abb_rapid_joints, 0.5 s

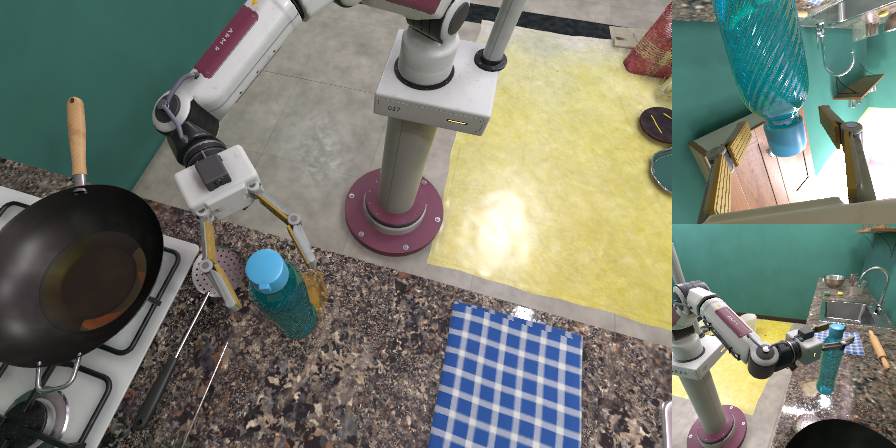R joints 27 49 62 -87 -75 69, 784 -89 1186, 66 75 -5, -75 67 0, 92. Camera 888 46 1609, -41 -17 -90, -30 95 -4
MoveAbsJ [27.0,49.2,61.9,-87.1,-75.4,69.2], vmax, fine, tool0;
g_MoveTo 91.5;

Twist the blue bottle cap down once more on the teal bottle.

g_MoveTo 17.8;
